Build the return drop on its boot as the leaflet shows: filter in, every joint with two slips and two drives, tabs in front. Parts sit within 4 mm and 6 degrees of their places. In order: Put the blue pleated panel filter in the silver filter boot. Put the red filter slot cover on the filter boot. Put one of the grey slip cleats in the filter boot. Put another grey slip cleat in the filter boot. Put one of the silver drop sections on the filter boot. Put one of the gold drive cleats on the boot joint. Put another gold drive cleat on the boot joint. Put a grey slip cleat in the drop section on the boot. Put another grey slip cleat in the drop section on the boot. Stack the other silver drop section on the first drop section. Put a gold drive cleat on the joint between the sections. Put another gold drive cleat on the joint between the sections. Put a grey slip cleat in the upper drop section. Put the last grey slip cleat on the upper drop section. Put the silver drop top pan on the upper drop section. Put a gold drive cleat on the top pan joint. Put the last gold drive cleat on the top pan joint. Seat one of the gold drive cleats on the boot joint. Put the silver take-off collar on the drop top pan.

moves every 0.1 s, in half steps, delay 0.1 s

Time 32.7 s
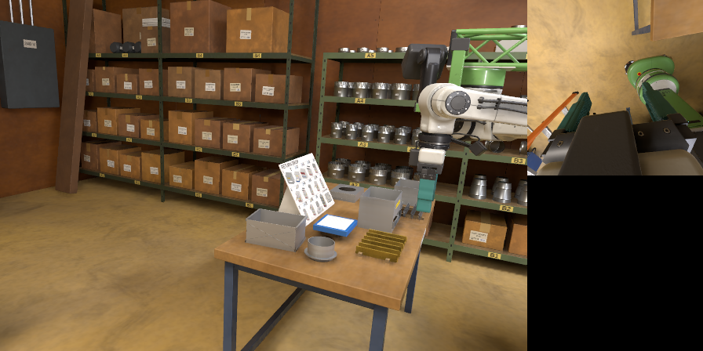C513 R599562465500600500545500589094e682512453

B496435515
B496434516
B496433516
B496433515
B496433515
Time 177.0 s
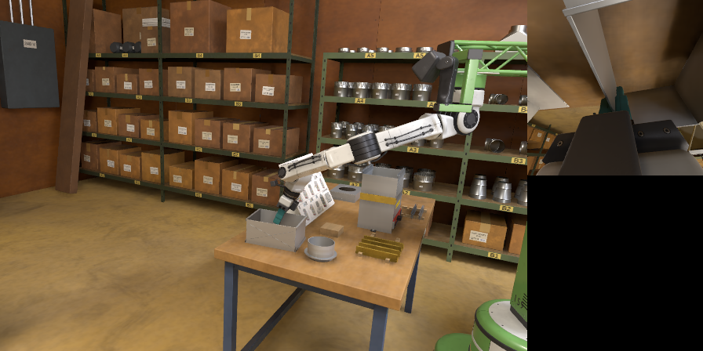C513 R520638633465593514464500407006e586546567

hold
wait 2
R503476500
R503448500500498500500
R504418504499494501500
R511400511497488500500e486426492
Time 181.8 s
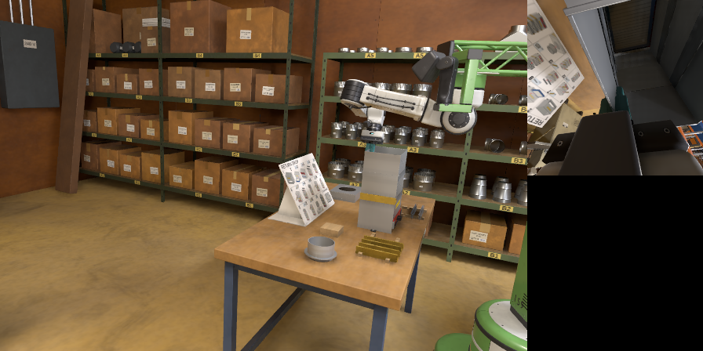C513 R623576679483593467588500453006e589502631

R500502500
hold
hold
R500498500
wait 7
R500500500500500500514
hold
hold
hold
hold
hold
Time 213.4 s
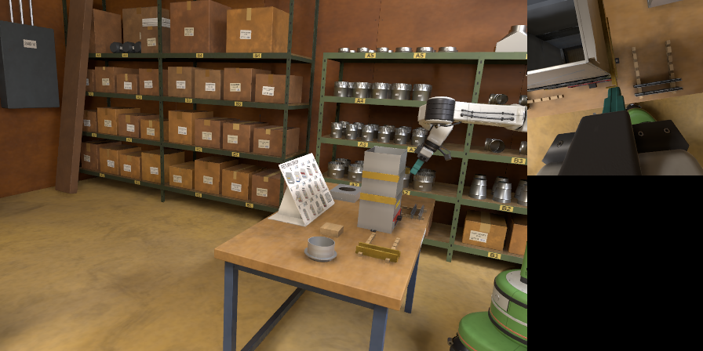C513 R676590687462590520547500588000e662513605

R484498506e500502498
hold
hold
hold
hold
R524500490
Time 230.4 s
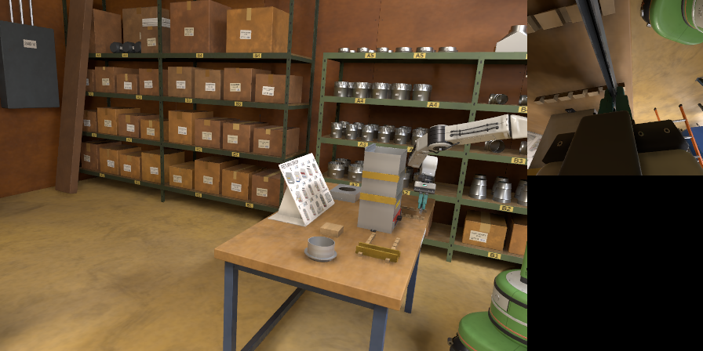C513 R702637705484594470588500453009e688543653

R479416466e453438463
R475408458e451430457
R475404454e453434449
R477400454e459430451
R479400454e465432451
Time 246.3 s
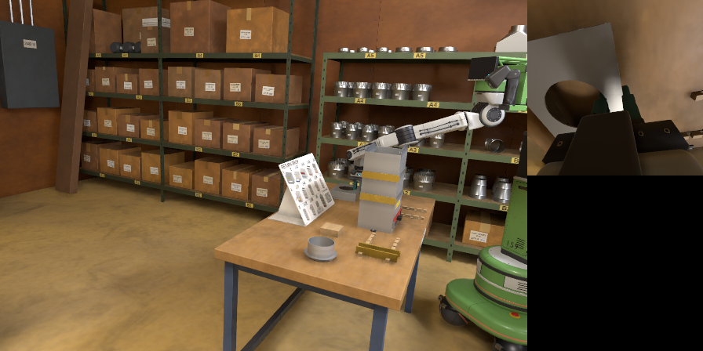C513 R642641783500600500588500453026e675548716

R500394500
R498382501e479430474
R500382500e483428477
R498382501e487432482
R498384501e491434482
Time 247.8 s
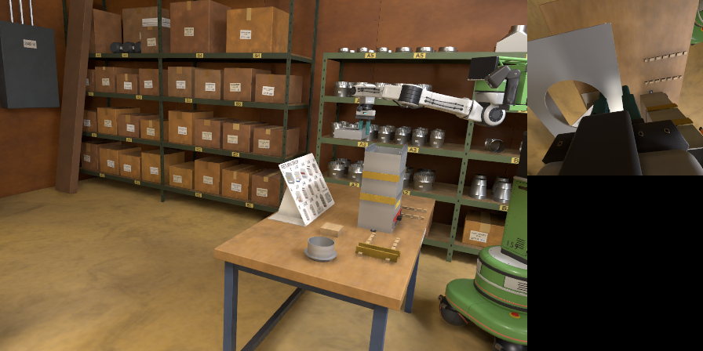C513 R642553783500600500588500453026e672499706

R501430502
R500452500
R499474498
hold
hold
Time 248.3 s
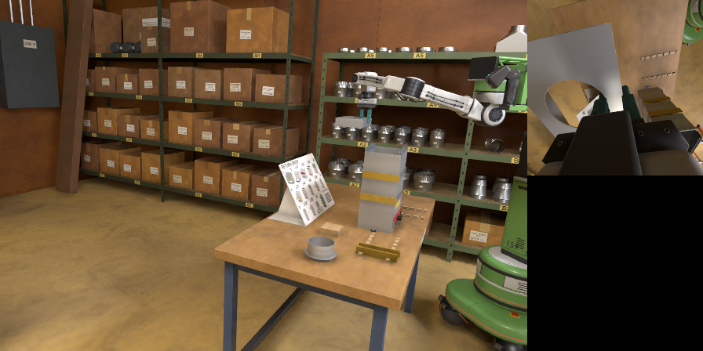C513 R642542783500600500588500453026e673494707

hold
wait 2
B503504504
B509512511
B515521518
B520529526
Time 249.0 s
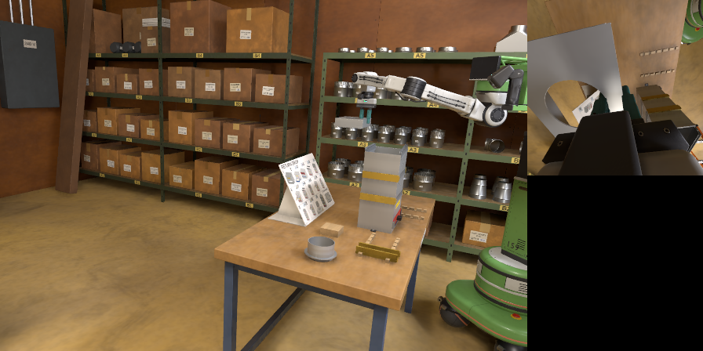C513 R638542770500600500590500456026e672494696

B525535532
B529541536
B531545540
B532548543
B533548543
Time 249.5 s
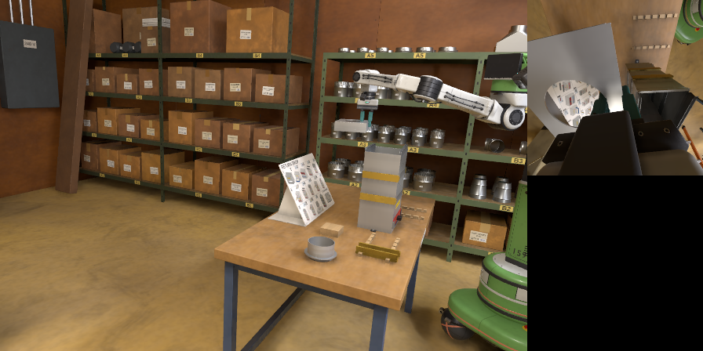C513 R627542714500600500595500469026e670494644

B533547542
B530544540
B527539535
B523532529
B518525522
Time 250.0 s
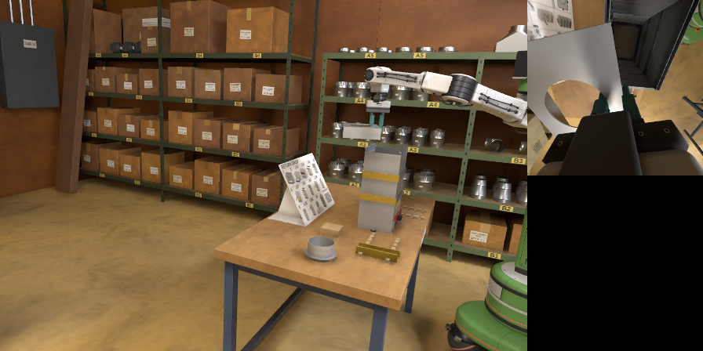C513 R623542661500600500598500482026e675494602

B512517515
B506508508
hold
hold
hold
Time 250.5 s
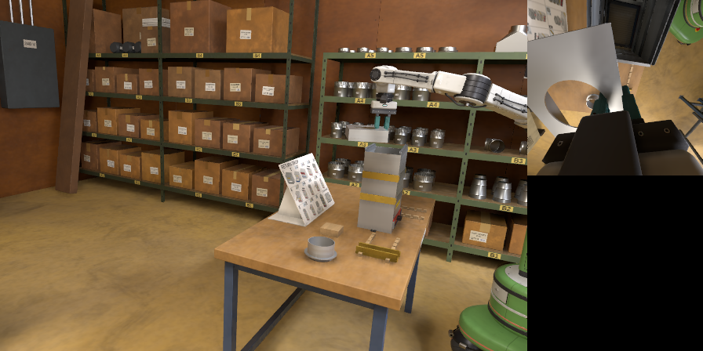C513 R623542646500600500599500485026e678494585

hold
hold
R518496512500504502500
R536494526500510502500
R555492541500514502500
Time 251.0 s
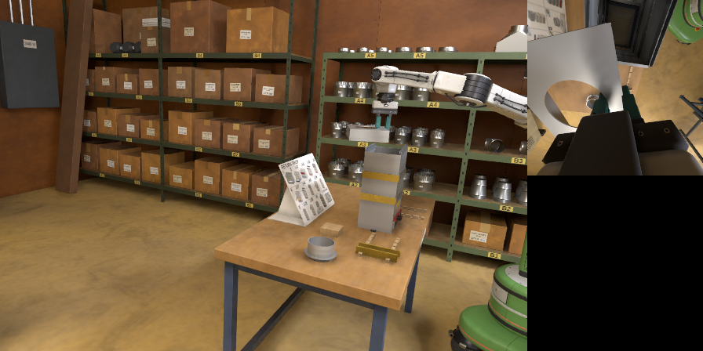C513 R626542647500600500599500483026e678494584

R567490551500516500500e502488506
R577490557500518500500e502486508
R579494559500520500500e500490512
R575510555500522500500e496500514
R567524549500524500500e492508518
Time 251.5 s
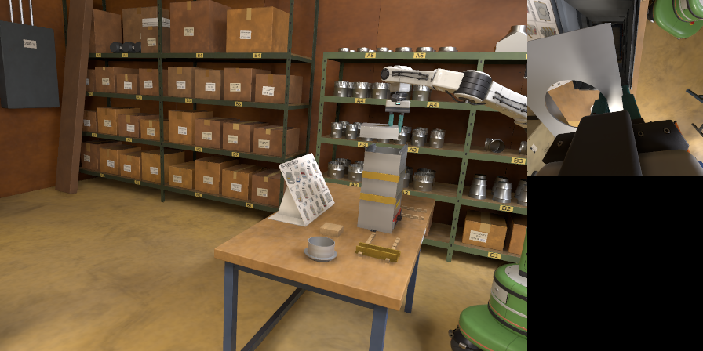C513 R644541661500600500595500468026e678492586

R553534539502522502500e492514512
R538534530502518502500e492518510
R524528518500510500500e494514506
R512518510500506500500e496508506
R504510504e498506502
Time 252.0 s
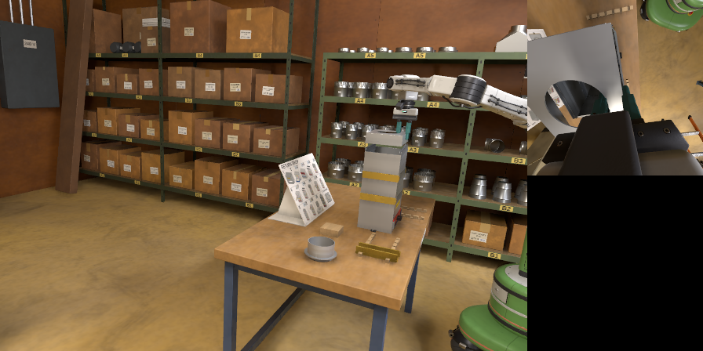C513 R655550669500600499588500453026e676496590

R502504502e500504498
Re500500498
R500498500
hold
hold
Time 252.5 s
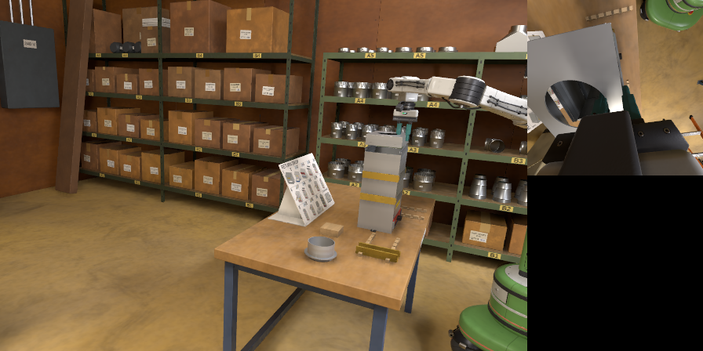C513 R655551669500600500588500453026e676496590

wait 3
R500496498
R500496496
R500498496
hold
hold
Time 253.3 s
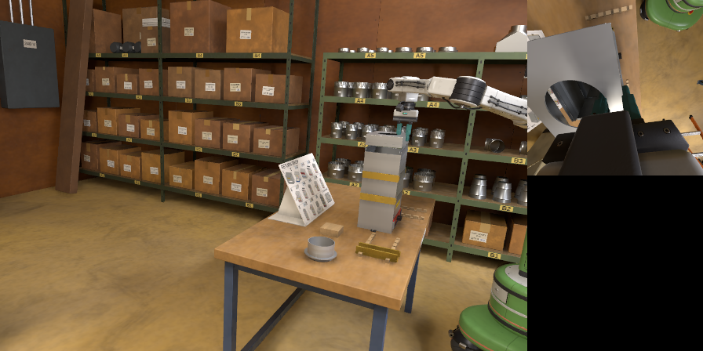C513 R655551669500600500588500453026e676496589

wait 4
R502514502502500502500
R504532502
R502538502e498514496
R500530502
R500514502
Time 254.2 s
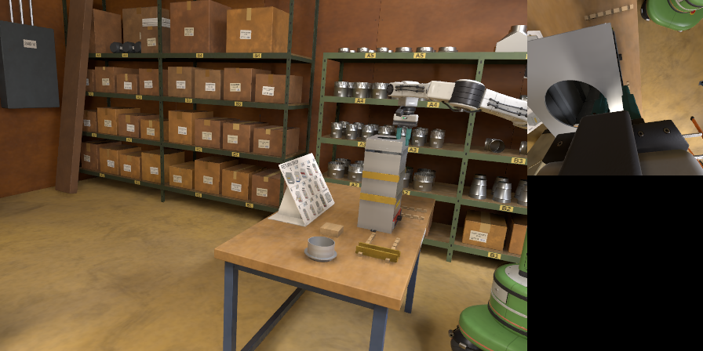C513 R655557669500600500588500453026e676500589

hold
R500500500
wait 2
R504500498
R508498496
R510498496
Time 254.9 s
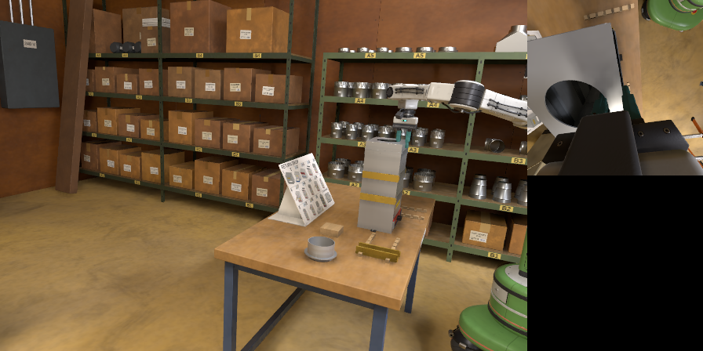C513 R656558669499600500588501453026e676500588

R508498496
hold
hold
R498500502
R496500504
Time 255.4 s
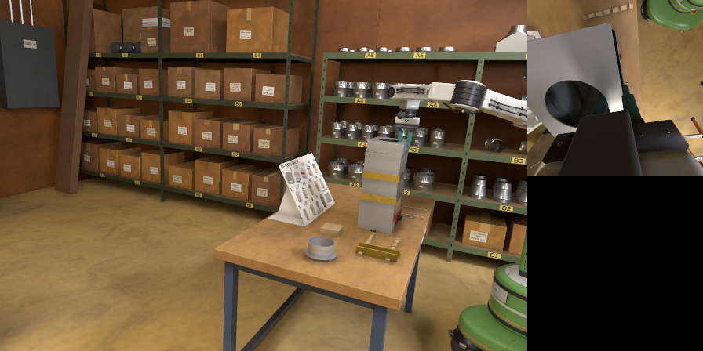C513 R657558668499600500588501453026e676500588

R496500502
hold
hold
hold
R500500500500500500514
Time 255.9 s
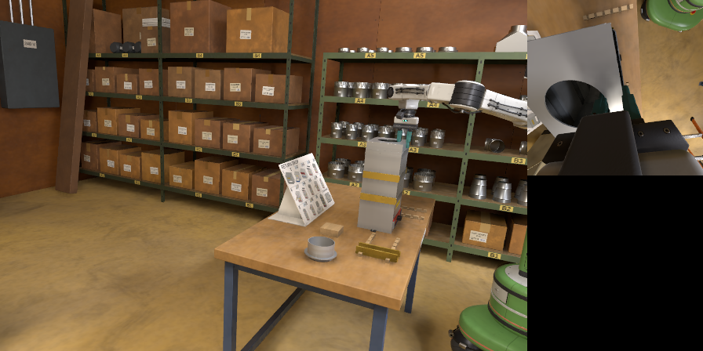C513 R656558668500600500588500453026e676500588

hold
hold
hold
hold
hold
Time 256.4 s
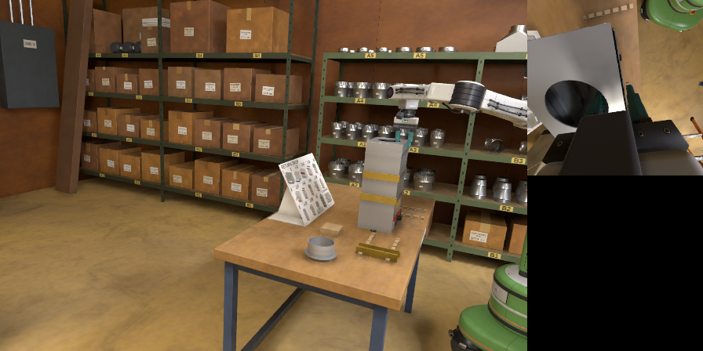C513 R656558668500600500588500453040e676500588

hold
hold
hold
R500478500
R500460500500498500483
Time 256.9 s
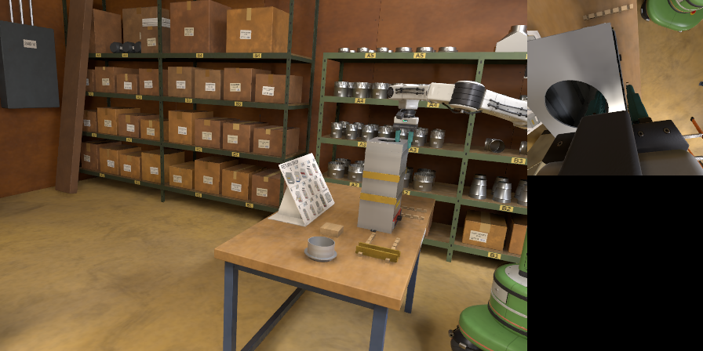C513 R656557668500600500588500453040e676499588

R500458496
R502468490502496500500
R504480476502488500500e512484474
R503488460502478502500e517484456
R503496436504470502500e525492434
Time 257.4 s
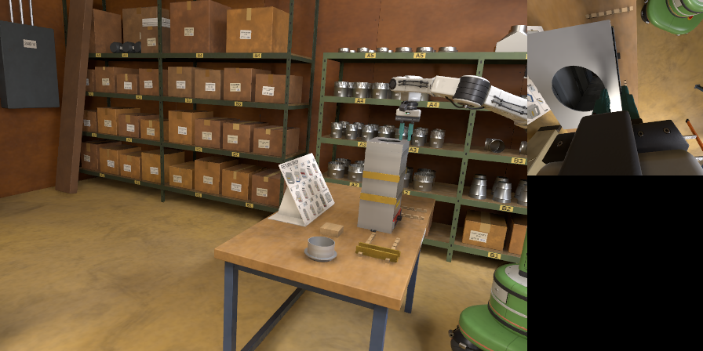C513 R657550665500600501591501459023e677496585

R505498416506464502500e535498414
R505504400506462500500e545502401
R501510396504464500500e549508403
R495522396504464500500e553514407
R491534400506464502500e555518415
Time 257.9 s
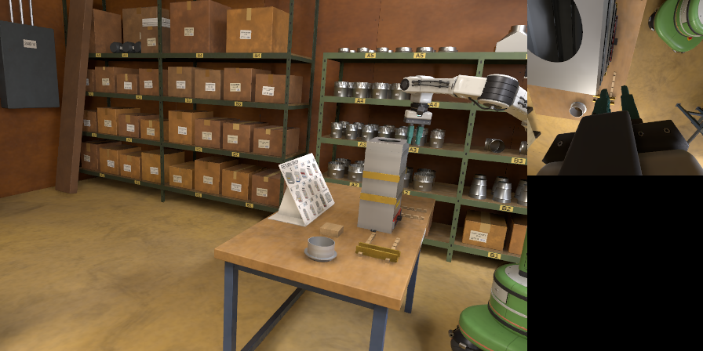C513 R657552638497600506600504493023e690496559

R483548410506462502500
R475560422504462500500
R467574434504464500500
R463580444504464502500
R461586453504464502500e512548480
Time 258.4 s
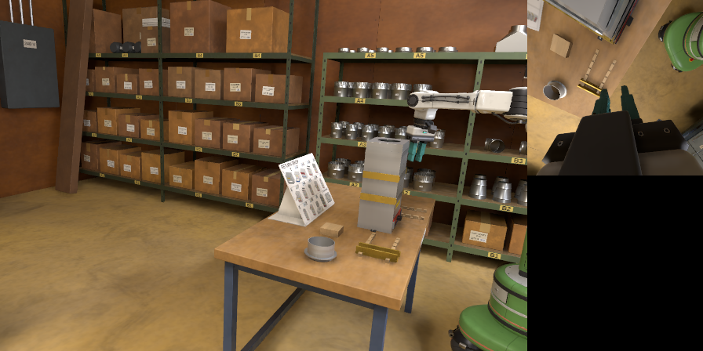C513 R649569619493599509596504527023e699507544

R459590459504466502500e508548486
R458594463504468502500e506554488
R460594465504468502500e502558494
R462594462504470502500e504554496
R461594460504470502500
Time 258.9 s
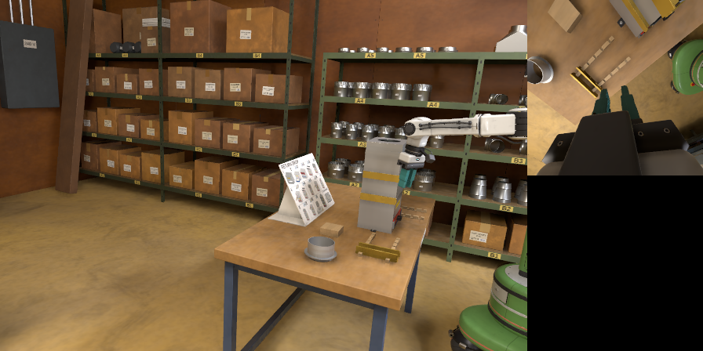C513 R640591610490599510585503552023e700518542

R461588456504470502500
R465590454504472502500
R467590450504472502500e510554502
R467588450504470504500e510550504
R469586448504468504500
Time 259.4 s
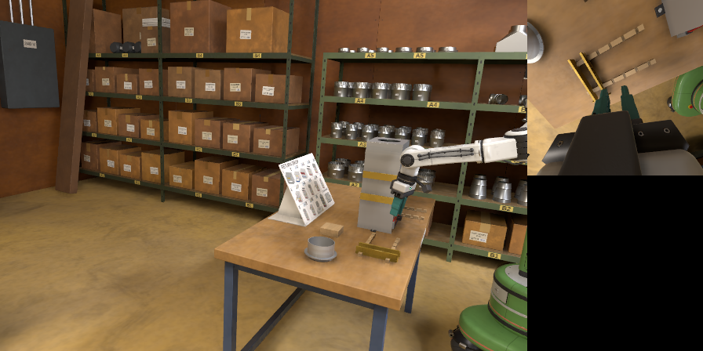C513 R630615597486598511568501573023e701534542

R473584450504466502500
R479566458502470502500
R486550470502476502500
R490536480
R494526486
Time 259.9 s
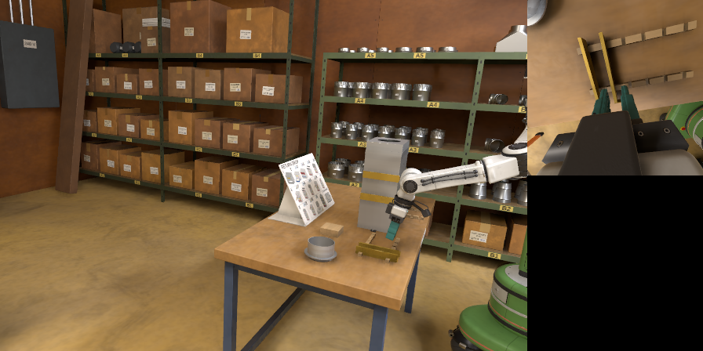C513 R624633587482598510547500588023e703547545

R498512494
R500502498500498500500
hold
R500500500500500500500
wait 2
R500498500
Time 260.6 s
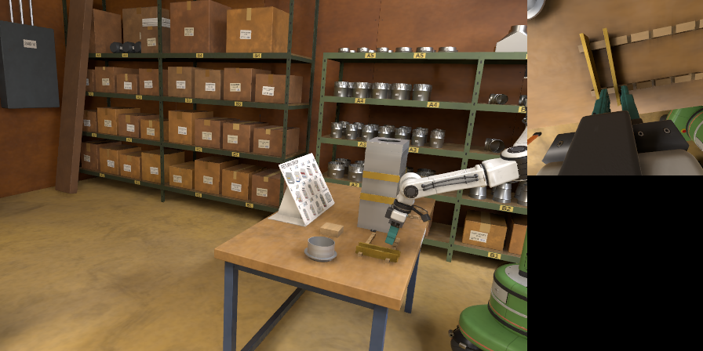C513 R624636586482598510547500588023e704549546

Re496492500
hold
hold
hold
R492514506
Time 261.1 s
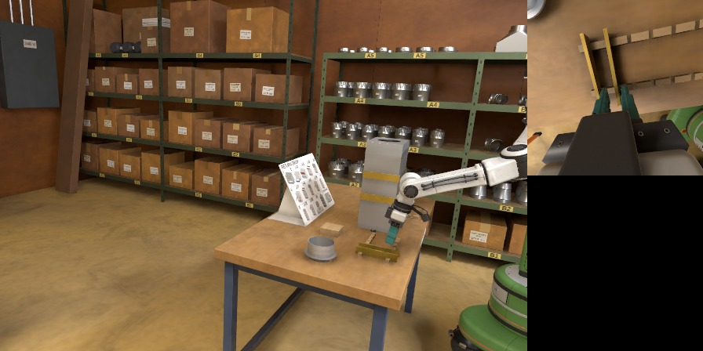C513 R624636585482598510547500588023e703548545

R484530510
R484540510
R490542506
R496538504
R498530502
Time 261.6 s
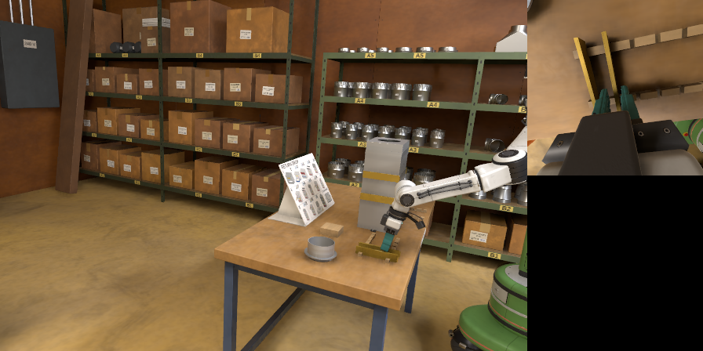C513 R621646587482598510547500588023e701555552

R500514500
hold
hold
R500500500500500500477
hold
hold
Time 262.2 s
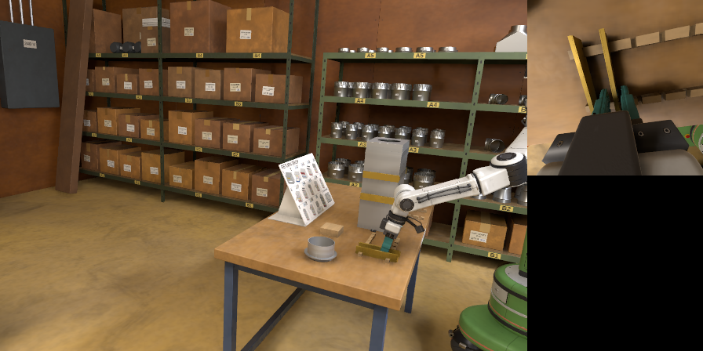C513 R620648587482598510547500588023e701556552

hold
hold
hold
hold
hold
R500476500
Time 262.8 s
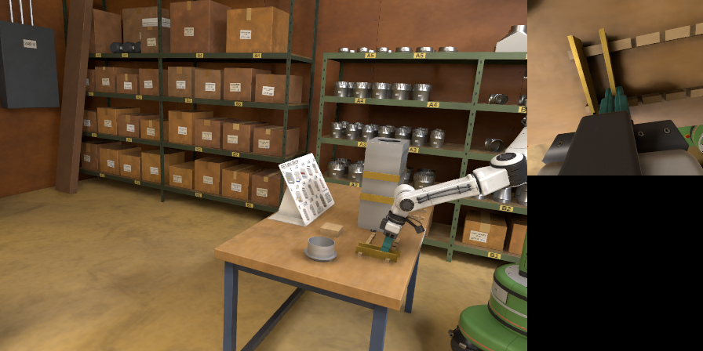C513 R620648587482598510547500588006e701556552

R502450502e500466480
R506436504e506456472
R516432508e508456470
R528420514e516450464
R538408522e519440460
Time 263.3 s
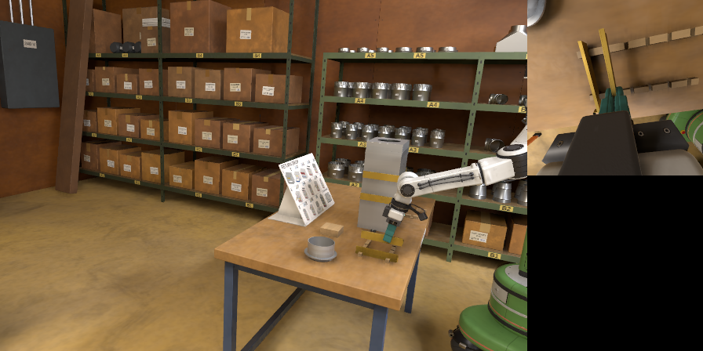C513 R624631589481598510547500588006e702546545

R546402525e520438462
R548400525e520438466
R548398525e520436470
R548398527e520438474
R548398527e516436480
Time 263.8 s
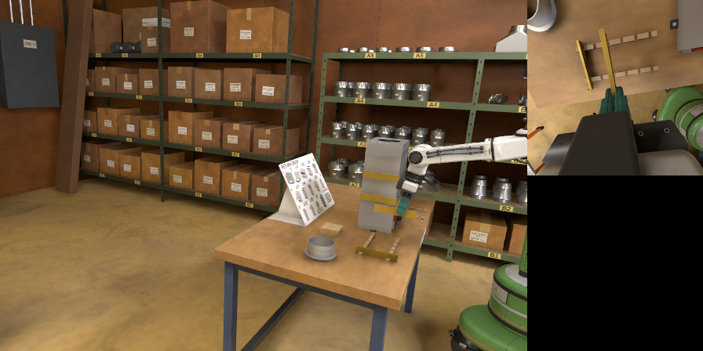C513 R636605596481598510547500588006e707529536

R548400527
R548400527
R548398527e516438490
R548398527e516436492
R546398529e514436496
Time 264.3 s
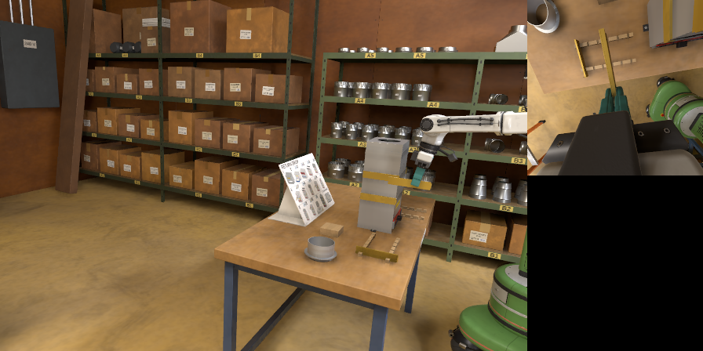C513 R649579602481598510547500588006e712512533

R546400529e514440498
R544402527e514440502
R538414524e512446504
R532428522e510456504
R520450516e506470504
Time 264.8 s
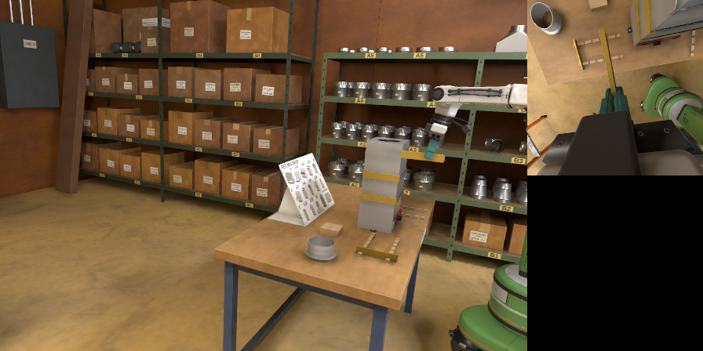C513 R660555609482598510547500588006e715498533

R512470510
R506484506
R502490504
hold
hold
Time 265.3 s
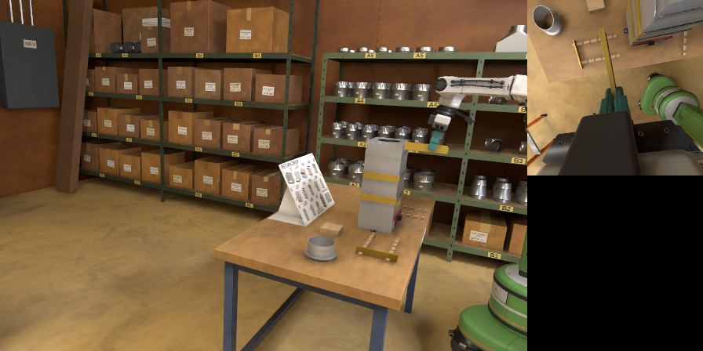C513 R662551610482598510547500588006e715495534

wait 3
R508512520
R517524540
R523534554
R527538558
R527538562e456502533
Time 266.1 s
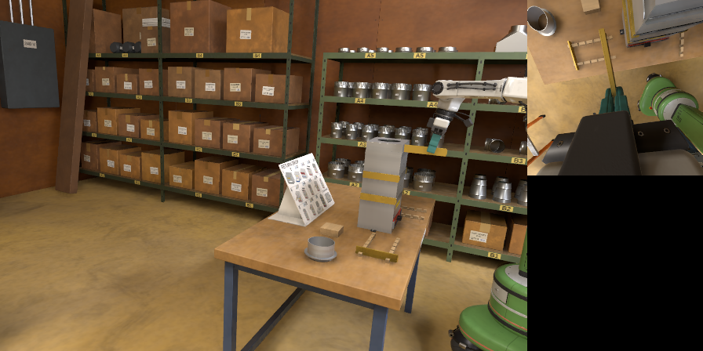C513 R665557619482598510547500588006e708497539

R525536560e456500537
R521530548
R514522534
R506510520
R496502510
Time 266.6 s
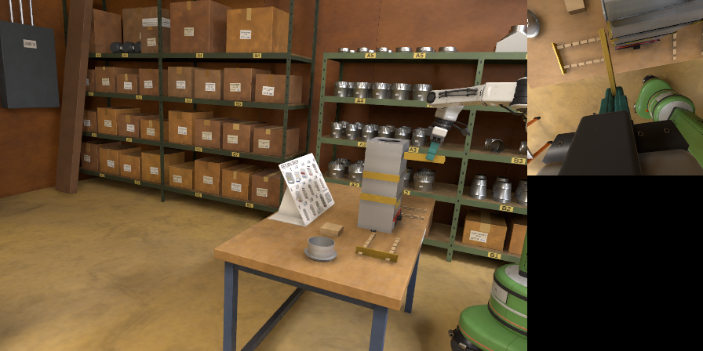C513 R670565631482598510547500588006e700498546

R492500504
R492500504
R490498506
R486498508
R484498508
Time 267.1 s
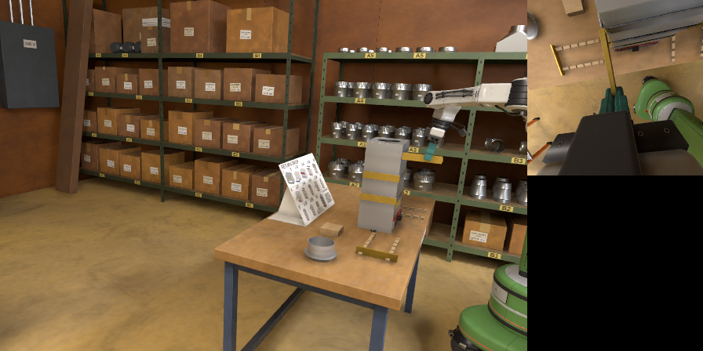C513 R668565633482598510547500588006e698498548

R484500508
hold
R496500502500500502500
R500498500
hold
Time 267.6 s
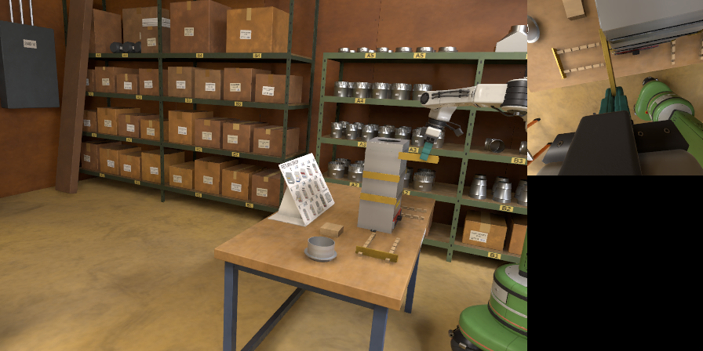C513 R666565634482598510547500588006e697499549

hold
R484500508
R468500518
R458500523e476500528
R456498523e476498530
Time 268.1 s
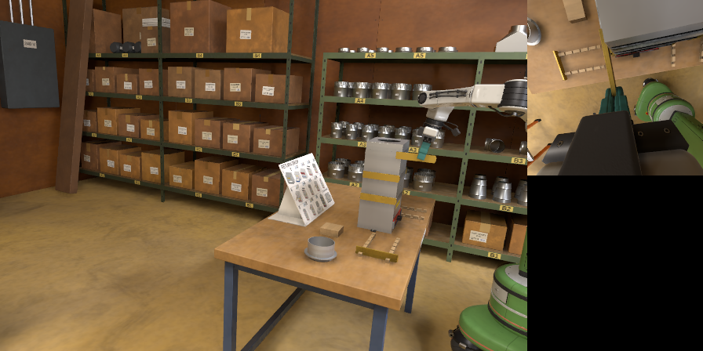C513 R662565636481598510547500588006e695499551

R462498520
R472500516
R486500508
hold
R500498500
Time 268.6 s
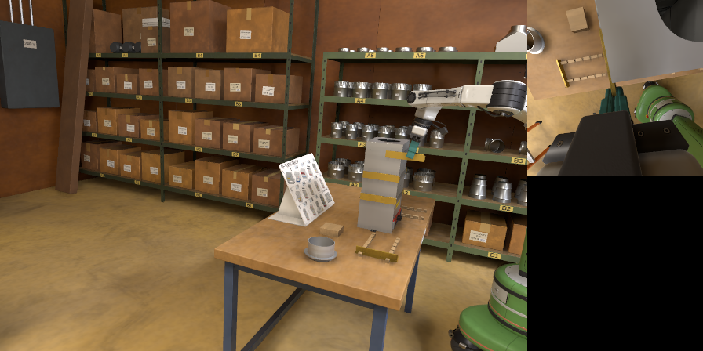C513 R654565640481598510547500588006e690500556

R500498500
hold
R500500500500500500510
hold
hold
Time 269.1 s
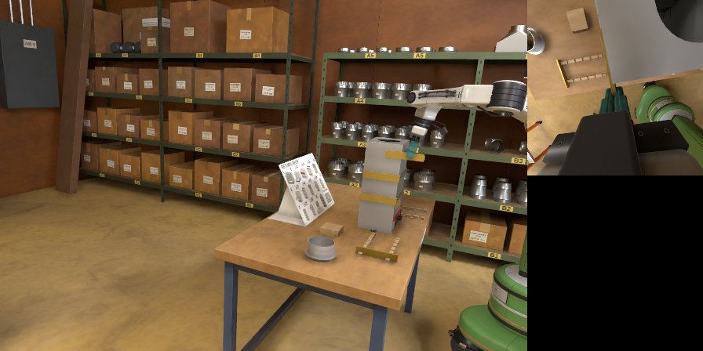C513 R654565640481598510547500588006e690500556

hold
hold
hold
hold
hold
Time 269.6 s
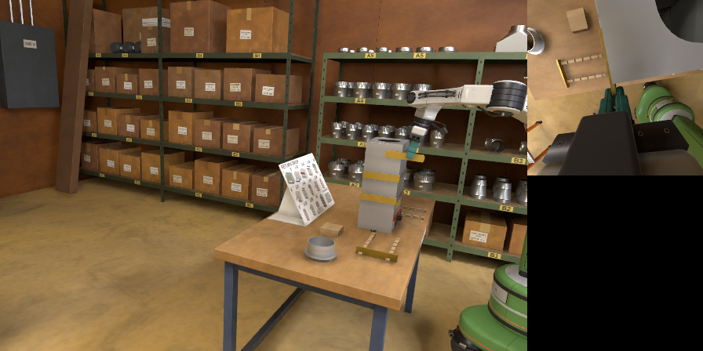C513 R654565640481598510547500588016e690500556

hold
hold
R510478496
R522460488
R544462479
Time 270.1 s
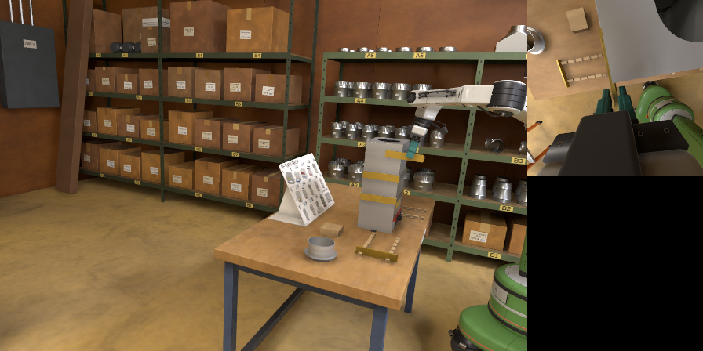C513 R655562640481598510547500588016e692498555

R560476471500500498484e536476468
R570486467e542478461
R570494469
R554508475
R536520484
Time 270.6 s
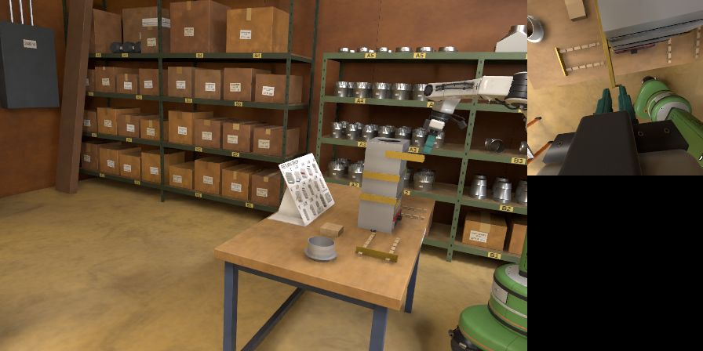C513 R671557632481598510547500588007e701494546

R518534492
R500540500500500502500
R466528518506500510500e486516508
R436512533510500518500
R422502539512500522500
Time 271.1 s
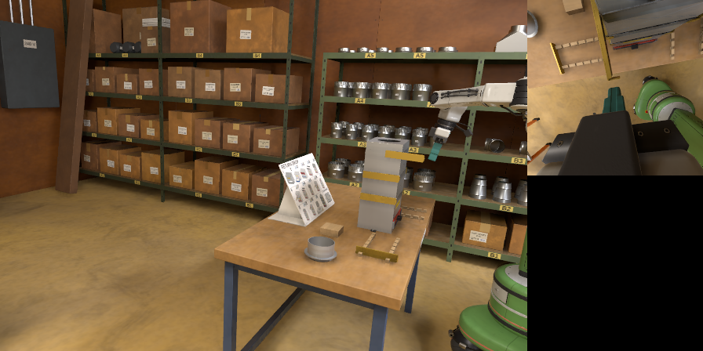C513 R669565633477597513547500588000e699498546

R426500539512500524500
R436498535508500520500
R446498529506500514500e482506516
R462500520504500508500
R474498512
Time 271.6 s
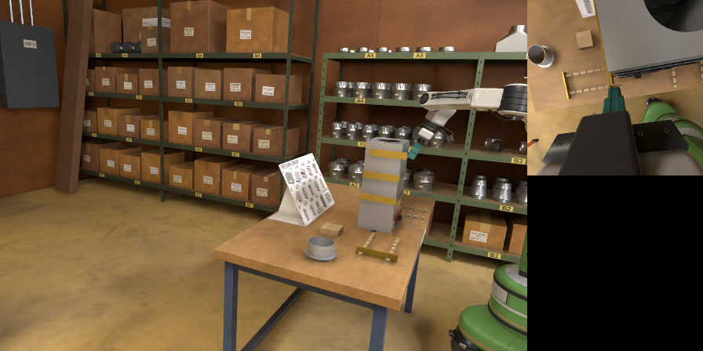C513 R653565642462590520547500588000e694502551

R486498508
hold
hold
hold
R518500490
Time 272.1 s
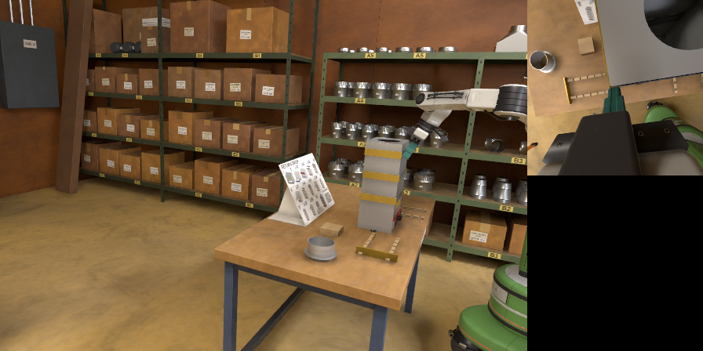C513 R650565643462590520547500588000e693502552

R534500482500500500523
R532504476
R518514474
R498534462498500498500e522518472
R481550448498500496500e524528472
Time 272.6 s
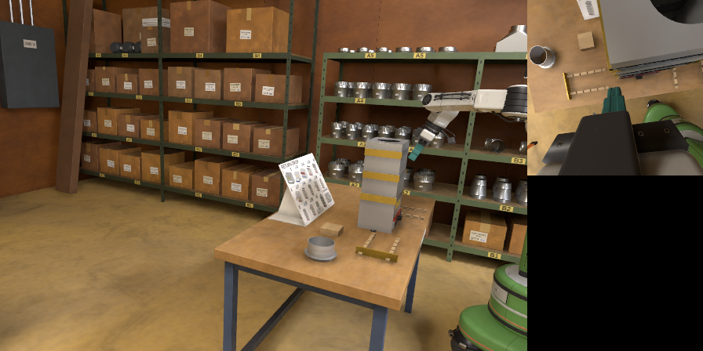C513 R656567638461590521547500588004e697503547

R469564438498498496500e528538466
R463570432498500496500e528546468
R461572432498500496500e526550472
R459572433498500496500e522548478
R459574433498500496500e520546482
